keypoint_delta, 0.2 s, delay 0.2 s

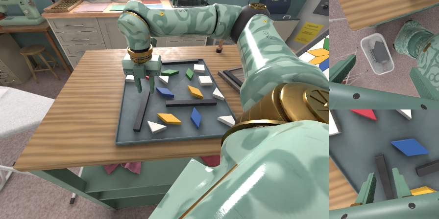R -67 322 388, 1 100 0, 99 -1 -11, 34. L -274 150 51, 0 100 1, 91 0 -43, 110. Base. Head -50 48. Camera 1310, 0 74 67, 100 0 0

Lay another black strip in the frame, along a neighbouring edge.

R498502499499499500499500500 L501500500 B500500500
